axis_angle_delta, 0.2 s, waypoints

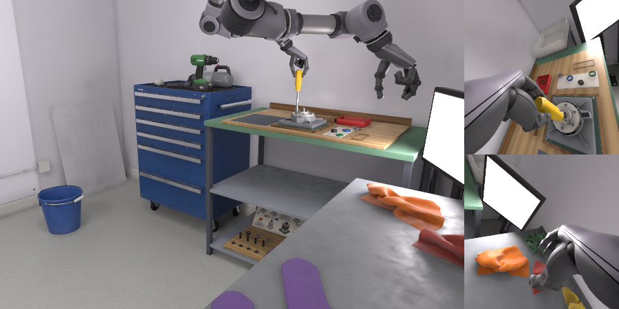R 380 -400 1120, 0 0 -100, 98 -17 0, 53, tips 15 13 124, 24 81 125, 5 81 126, -11 40 66, -27 38 59. L 385 407 1111, 4 3 -100, -99 13 -3, 19, tips 15 -28 124, 22 -63 126, 5 -60 125, -12 -43 56, -28 -40 51. Base. Camera -215 -1330 1243, 15 95 -29, 99 -15 1

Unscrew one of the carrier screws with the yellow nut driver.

right position: 0.0 -0.1 0.0; gripper: 5.3; thumb: 0.1 -0.1 0.0; index: 0.0 0.0 0.0; middle: 0.0 0.0 0.0; ring: 0.0 0.0 0.0; little: 0.0 0.0 0.0
left position: -0.2 0.0 0.2; rotation: -0.02 0.01 -1.00 47.3; gripper: 0.5; thumb: 0.5 -3.7 -1.6; index: -0.2 2.6 -1.1; middle: 0.0 1.4 -0.7; ring: 0.0 0.0 0.0; little: 0.0 0.0 0.0
base: 0.0 0.0 0.0
